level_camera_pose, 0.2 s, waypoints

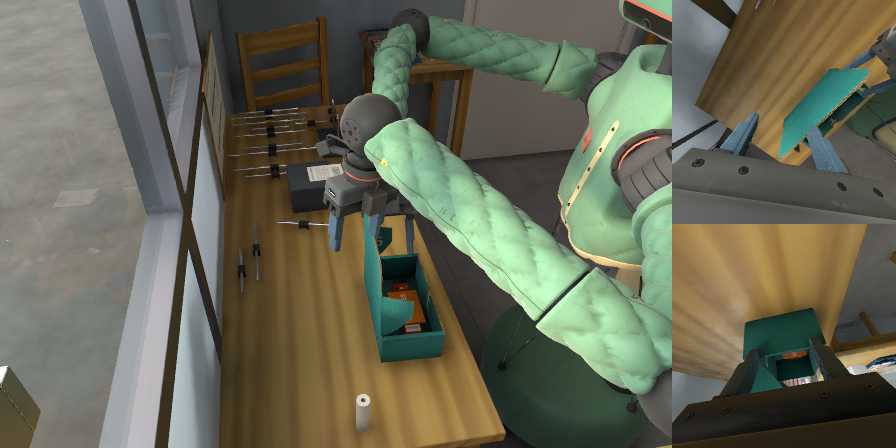R 103 747 815, 6 80 -60, 99 1 11, 70. L 21 568 656, -11 99 -1, 84 10 53, 68. Camera 1601, -1 64 77, 100 2 0
R526687454506580440599501511070 L505642414489599499584510553068

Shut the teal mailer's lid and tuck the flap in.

R526689453507581442599500512070 L506644414489599499584509553068
